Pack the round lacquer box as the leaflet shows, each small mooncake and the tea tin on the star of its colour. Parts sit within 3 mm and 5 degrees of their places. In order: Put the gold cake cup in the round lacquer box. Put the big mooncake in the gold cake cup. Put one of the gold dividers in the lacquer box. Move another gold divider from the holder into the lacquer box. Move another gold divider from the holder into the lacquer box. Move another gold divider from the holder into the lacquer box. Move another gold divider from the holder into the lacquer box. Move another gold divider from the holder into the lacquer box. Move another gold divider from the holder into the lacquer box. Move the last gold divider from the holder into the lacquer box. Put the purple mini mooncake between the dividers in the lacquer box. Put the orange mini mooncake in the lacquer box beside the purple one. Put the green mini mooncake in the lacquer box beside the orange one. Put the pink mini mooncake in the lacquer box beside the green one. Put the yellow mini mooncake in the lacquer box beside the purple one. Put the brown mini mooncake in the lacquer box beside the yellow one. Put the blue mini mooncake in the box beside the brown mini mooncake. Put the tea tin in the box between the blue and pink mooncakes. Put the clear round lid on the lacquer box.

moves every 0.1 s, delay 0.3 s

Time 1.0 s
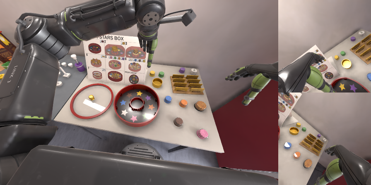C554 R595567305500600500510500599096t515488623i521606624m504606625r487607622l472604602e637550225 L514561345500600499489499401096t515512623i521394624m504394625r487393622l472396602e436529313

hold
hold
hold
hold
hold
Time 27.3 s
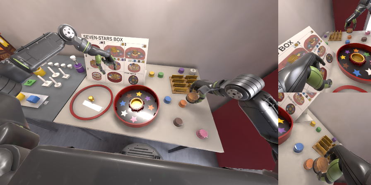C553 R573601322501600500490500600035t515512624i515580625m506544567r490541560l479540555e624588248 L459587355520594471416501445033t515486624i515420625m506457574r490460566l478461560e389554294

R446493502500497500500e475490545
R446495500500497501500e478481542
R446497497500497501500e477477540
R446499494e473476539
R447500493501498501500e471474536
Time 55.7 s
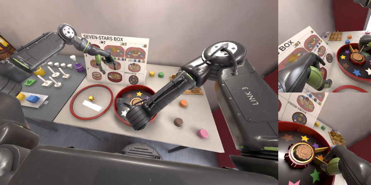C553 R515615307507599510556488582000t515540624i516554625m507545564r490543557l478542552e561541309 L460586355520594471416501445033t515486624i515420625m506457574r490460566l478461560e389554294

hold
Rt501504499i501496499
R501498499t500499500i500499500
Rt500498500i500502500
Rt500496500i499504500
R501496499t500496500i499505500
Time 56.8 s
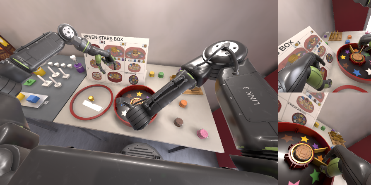C553 R515614306507599510556488582003t515534625i516560626m507545564r489543557l478542552e561540308 L459586354520594471416501445033t515486624i515420625m506457574r490460566l478461560e389554294

R526479521498493501500i500501500m500500502r500500502e546476487
R536483529498491501500m499500502r500500502l500500502
R541487533498490501500
R542491534498489501500m500500502r500500502
R542494535499489501500m500500502r500499501
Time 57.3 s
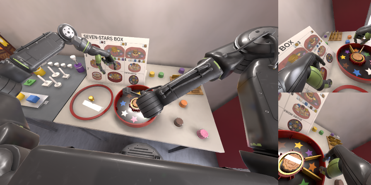C553 R524603314505600508549490587007t515531625i516563626m507543570r490542563l478540557e574531305 L460586354520594471416501445033t515486624i515420625m506457574r490460566l478461560e390554294

R541496535499490501500m500500502e547501468
R542499535498490501500m500500502r500499501l501499501e539503469
R542501535498490500500m500501502
R542503535499490500500
R541505534498490500500
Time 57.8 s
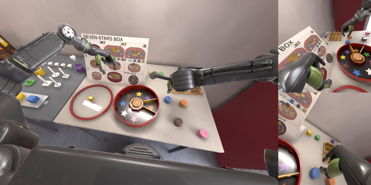C553 R545600334501600505532494595007t515531625i515563626m506543573r490541565l478540559e605528289 L459586354520594471416501445033t515486624i515420625m506457574r490460566l478461560e389554294

R537508531498490500500
R532511527499490501500
R522513518499491501500
R513512510499493500500e500504501
R505507504
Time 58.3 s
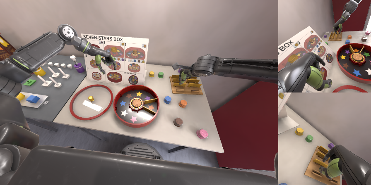C553 R566603353500600502513498599008t515531625i515563626m506544574r490540566l479539560e618533278 L459587354520594471416501445033t515486624i515420625m506457574r490460566l478461560e389554293

R501501500
hold
hold
hold
hold
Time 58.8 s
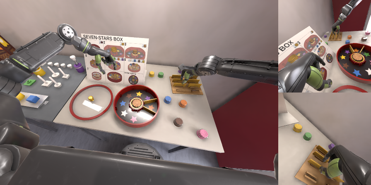C553 R572607357499600501505499600008t515531625i515563626m506544574r490540566l479539560e619535277 L459586354520594471416501445033t515486624i515420625m506457574r490460566l478461560e389554293

R498506499
R496513499
R497515500
R499513500t500506500i500494500
R500510499
R500506498t500506500i501494500
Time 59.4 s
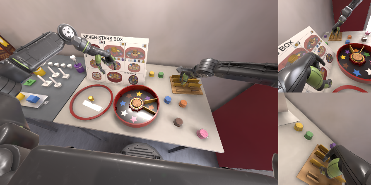C553 R570611357499600501505499600008t515531625i515563626m506544574r490540566l479539560e619536278 L459586354520594471416501445033t515486624i515420625m506457574r490460566l478461560e389554293

Rt500506500i501494500
Rt500505500i501494500
Rt500506499i501494499
Rt501504498i501495498m500500499r500500499l500500499
Rt501508496i501491496m500500497r500500497l501500497
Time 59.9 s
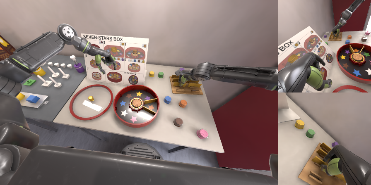C553 R570615357499600501505499600000t515538625i516556626m506544574r490540566l479539560e618539279 L459586354520594471416501445033t515486624i515420625m506457574r490460566l478461560e389554293

hold
Rt500510497m500500497r500500497l501501497
R500496499m500500497r500500497l501500497
R500492499
R500488500t501509497m500500497r500500497l500500498
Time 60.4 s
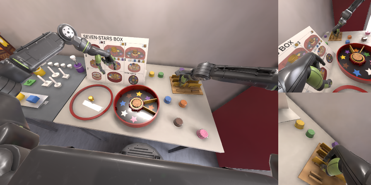C553 R570615357499600501505499600000t515539624i516553625m506544572r490540563l479539557e618539279 L459586354520594471416501445033t515486624i515420625m506457574r490460566l478461560e389554293

R499485499
R492481496500502500500m500500497r500501497l500501498e497489501
R483479494501504500500e493487505
R469482490501506500500m500500497e487488512
R458485486501508500500m500501498r500501499l500501499e480489519
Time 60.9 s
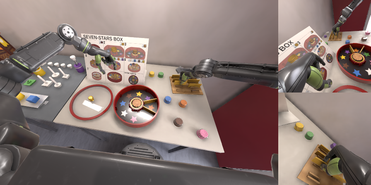C553 R570610357499600501506499600000t515540624i516554626m506544567r490540559l479539554e618537279 L459586354520594471416501445033t515486624i515420625m506457574r490460566l478461560e389554293

R453487484502508499500e474491524
R452490484502508499500e469491526
R452493484501508500500m500500499r500501499l500501500e464492527
R451494484501509500500e461493527
R451495483501509500500e457494526
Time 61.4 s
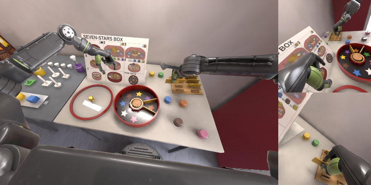C553 R550602350500600503518497598000t515540624i516554626m506545564r490541557l478541552e610531286 L459587354520594471416501445033t515486624i515420625m506457574r490460566l478461560e389554293

R452497483501508500500e452496524
R452497484502508500500e450498521
R452498484502508500500e447500518
R452499484501508499500
R452500484501508499500
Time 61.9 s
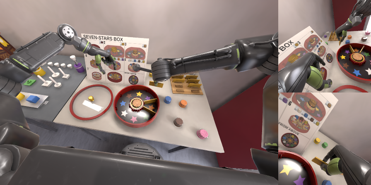C553 R523600341501600505534495594000t515540624i516554626m506545564r490542557l478542552e588527299 L459587354520594471416501445033t515486624i515420625m506457574r490460566l478461560e389554293

R451502483501508500500e446514509
R452502484502508500500e451529508
R457503485502508500500e455537505
R464505487502508500500e460536501
R473507490502507500500
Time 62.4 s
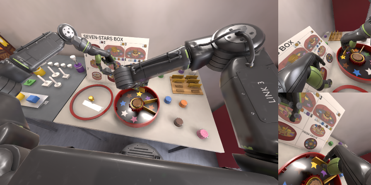C553 R497600333503600506548493588000t515540624i516554625m506545564r490542557l478542552e559530307 L459586354520594471416501445033t515486624i515420625m506457574r490460566l478461560e389554293

R483507493501505500500
R493504496
hold
hold
hold
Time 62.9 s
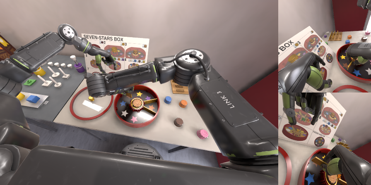C553 R481604327505600507558491581000t515540624i516554625m506545564r490542557l478542552e539545307 L460587354520594471416501445033t515486624i515420625m506457574r490460566l478461560e390554294

R500499499
R500500499499500500500
R500500499498500501500
R500501499
R500502499
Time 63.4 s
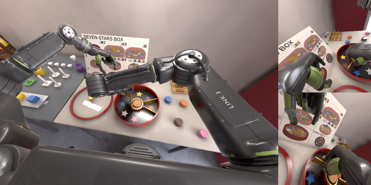C553 R481604327505600507558491581000t515540624i516554625m506545564r490542557l478542552e539545307 L460587354520594471416501445033t515486624i515420625m506457574r490460566l478461560e390554294

R500503499500499500500
R500503499e498508500
R500504499e499514501
R501504499e499513500
R501505499
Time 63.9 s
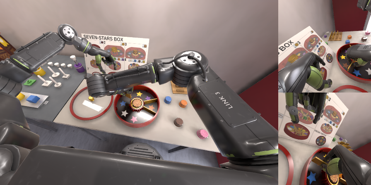C553 R481606327505600506558493581000t515540624i516554626m506545564r490542557l478542552e539546307 L460587354520594471416501445033t515486624i515420625m506457574r490460566l478461560e390554294

R500505499
R500504500
R500504499
R501504499
R501503499
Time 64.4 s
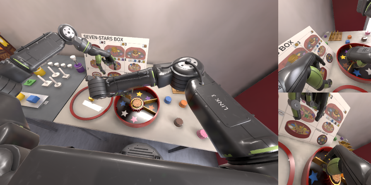C553 R480609328505600505558493581000t515540624i516554626m506545564r490542557l478542552e539551307 L460587354520594471416501445033t515486624i515420625m506457574r490460566l478461560e390554294

R501503499
R501504499t502508497e498510499
R501504498e498514499
R501504499e498512499
R501504499
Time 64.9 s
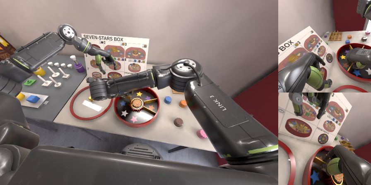C553 R480612328505600506558493581000t515540624i516554625m506545564r490542557l478542552e539553307 L460587354520594471416501445033t515486624i515420625m506457574r490460566l478461560e390554294

R501503499
R501504498
R501504499
R500504499
R500504499e499507499
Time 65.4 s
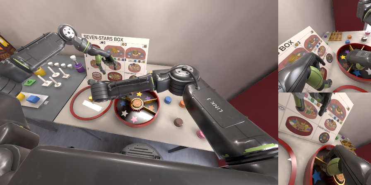C553 R480614328505600505558493581000t515540624i516554625m506545564r490542557l478542552e539558306 L460587354520594471416501445033t515486624i515420625m506457574r490460566l478461560e390554294

Re499508499
hold
hold
hold
Rt501506499i501493498
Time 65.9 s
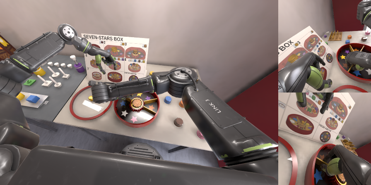C553 R480616328505600505558493581000t515540624i516554625m506545564r490542557l478542552e539560306 L460586354520594471416501445033t515486624i515420625m506457574r490460566l478461560e389554294

R501498498t500502499i500498499
Rt500499500i500501500
R501498499t500497500i500503500
R501496499t500495500i499504500
R501492499
R501487499m500500502r500499502l500499501
R502484500t500496500i499505500l500500503
R511483502500499500500t500496500m500499507r500499506l501498505
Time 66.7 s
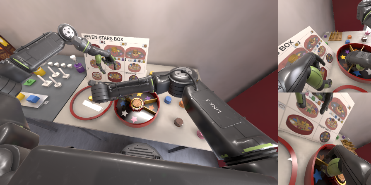C553 R480615328505600505558493581000t515536624i516558626m507545563r490542557l478542552e539560306 L460586354520594471416501445033t515486624i515420625m506457574r490460566l478461560e390554294

R523484504499497500500m500500505r500499505l500500503
R536486507499495500500i500501500m500501504r500499503l501498503
R546489509499494500500m500500502r500500502l501499503e550484505
R551492510499493501500m500500502r500500502e553473501 Le500500500
R552493510499493500500m500500502l500500502e553467496
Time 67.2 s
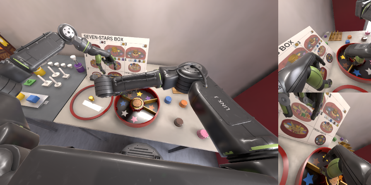C553 R487607329504600505555494583008t515531624i515563626m507544570r490540563l478540556e545556308 L460586354520594471416501445033t515486624i515420625m506457574r490460566l478461560e390554294

R551493510499494500500m499500502r500500502e554472491
R551496510499494500500e554486487
R551497511499494500500m500500501e554493483
R552497511499493500500m500499501e554495478
R551498510499493501500e553503474
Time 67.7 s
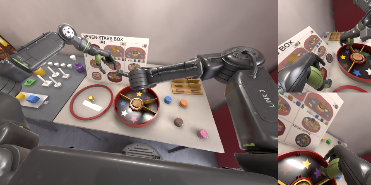C553 R514603336503600505544495589008t515531624i515563626m506544573r490540565l479539559e573543307 L459586354520594471416501445033t515486624i515420625m506457574r490460566l478461560e389554293

R551498510499494501500e550507471
R551498511499494500500e545505469
R551499511499493500500e541501466
R551500511499493500500e537502465
R551500510499494500500e533503465
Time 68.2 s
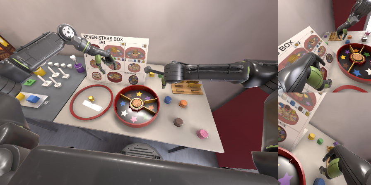C553 R541603342501600503533496594008t515531624i515563626m506543574r490540566l479539560e602543295 L459587354520594471416501445033t515486624i515420625m506457574r490460566l478461560e389554293

R551500511500494500500e527502467
R552502511499494500500
R551502511499493501500
R549503510499493501500
R545504509500494500500
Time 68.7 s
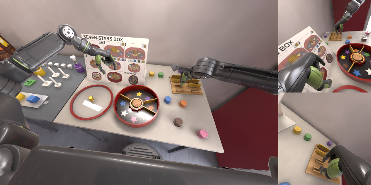C553 R569603349501600502521498598008t515531624i515563626m506543574r490540566l479539560e621544277 L459587354520594471416501445033t515486624i515420625m506457574r490460566l478461560e389554293

R539505508500494500500
R529506506500494500500
R519506504500495499500
R509504501
hold
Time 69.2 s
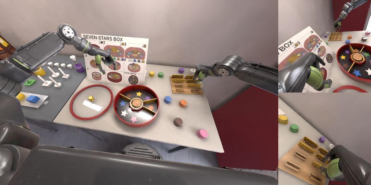C553 R593606355499600501509499600008t515531624i515563626m506543574r490540566l479539560e628546264 L459586354520594471416501445033t515486624i515420625m506457574r490460566l478461560e389554294

hold
hold
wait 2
R498498500e499497502
Re499497502
R499499499
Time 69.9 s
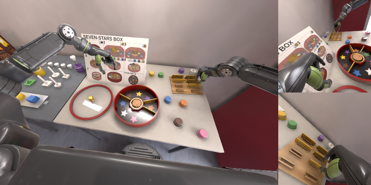C553 R596607356500600501506499600008t515531624i515563626m506543574r490540566l479539560e629547263 L459586354520594471416501445033t515486624i515420625m506457574r490460566l478461560e389554294

hold
hold
R500505498500500501500
R500511498499499501500
R500514499
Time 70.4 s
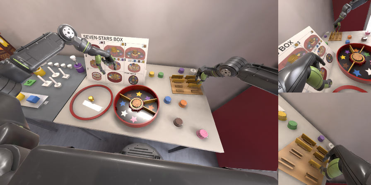C553 R596608356500600501506499600008t515531624i515563626m506543574r490540566l479539560e629547263 L459587354520594471416501445033t515486624i515420625m506457574r490460566l478461560e389554293

R499513499t500504501i500494500
R499510499
R499506499t501505500i501493500
R500502499t500506500i501493500
Rt500506500i501493500
